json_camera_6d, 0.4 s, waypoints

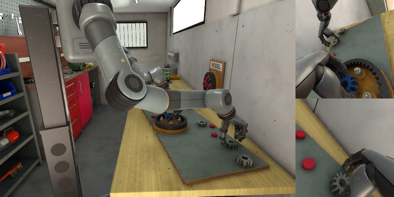R 349 171 732, 1 96 29, 93 -12 34, 66, tips 17 6 124, 27 89 125, 6 88 125, -13 40 66. L 118 82 900, 2 96 29, -75 -18 63, 40, tips 17 -14 124, 26 -69 124, 6 -73 125, -14 -43 57. Base. Camera 1278, -2 -96 -29
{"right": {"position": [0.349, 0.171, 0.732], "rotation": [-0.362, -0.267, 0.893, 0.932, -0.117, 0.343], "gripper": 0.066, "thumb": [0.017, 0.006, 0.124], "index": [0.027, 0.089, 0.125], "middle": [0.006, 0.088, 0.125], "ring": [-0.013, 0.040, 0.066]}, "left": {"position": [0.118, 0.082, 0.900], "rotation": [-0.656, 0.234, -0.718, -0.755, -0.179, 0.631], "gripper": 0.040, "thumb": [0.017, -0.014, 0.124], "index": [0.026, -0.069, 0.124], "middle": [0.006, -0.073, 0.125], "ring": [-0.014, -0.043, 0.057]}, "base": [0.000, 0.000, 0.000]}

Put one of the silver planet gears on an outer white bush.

{"right": {"position": [0.349, 0.180, 0.734], "rotation": [-0.362, -0.267, 0.893, 0.932, -0.118, 0.342], "gripper": 0.062, "thumb": [0.017, 0.006, 0.124], "index": [0.027, 0.085, 0.125], "middle": [0.006, 0.085, 0.125], "ring": [-0.013, 0.040, 0.066]}, "left": {"position": [0.120, 0.090, 0.903], "rotation": [-0.659, 0.234, -0.715, -0.752, -0.182, 0.633], "gripper": 0.025, "thumb": [0.019, -0.035, 0.120], "index": [0.024, -0.059, 0.122], "middle": [0.006, -0.064, 0.122], "ring": [-0.013, -0.043, 0.057]}, "base": [0.000, 0.000, 0.000]}
